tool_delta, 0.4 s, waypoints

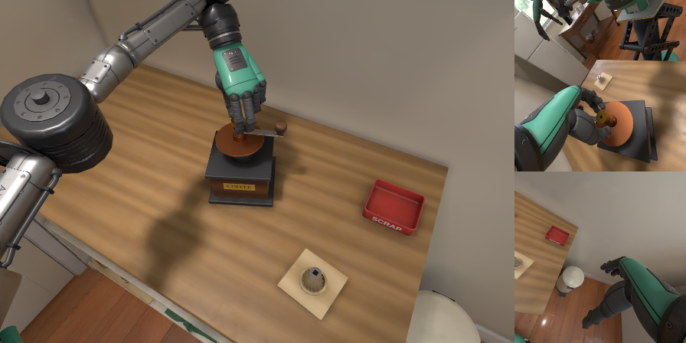R 244 299 0, 0 100 0, 70 0 71, 96, tips 15 -12 123, 21 106 124, 4 106 125, -13 107 122, -28 104 102. L -52 410 468, 1 100 0, -44 1 90, 36, tips 15 -21 125, 24 -72 126, 7 -72 125, -10 -40 66, -22 -40 59. Base. Camera 1429, -2 78 63, 100 3 0

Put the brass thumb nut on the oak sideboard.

R501500500500500500500 L500500500499501500496t500496500i500504500m500503501r500500499l500500500 B500500500
